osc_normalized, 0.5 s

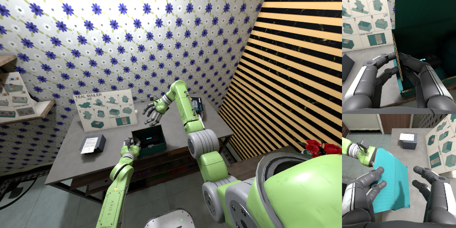R 597 -18 1072, -3 75 -66, 100 4 0, 63, tips 19 -40 146, 18 40 147, -18 40 147, -18 -38 147. L 557 92 937, 89 -15 -42, -22 -97 -11, 0, tips 19 2 145, 18 -12 147, -18 -6 146, -18 8 146. Base. Camera 112 -21 1566, 69 -20 -70, -28 -96 0

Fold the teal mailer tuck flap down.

[-0.115, 0.086, -0.244, -0.481, 0.202, 0.042, -0.01, 0.000, 0.000, 0.000, 0.000, 0.000, 0.000, 0.000, 0.000, 0.000, 0.000, -0.014, -0.004, -0.001, -0.001, 0.000, 0.000, 0.000, 0.000, 1.00, 0.000, 0.000, 0.000, 0.000, 0.000, 0.000, 0.000, 0.000, 0.000, 0.000, 0.000, 0.000, 0.000, 0.000, 0.000]
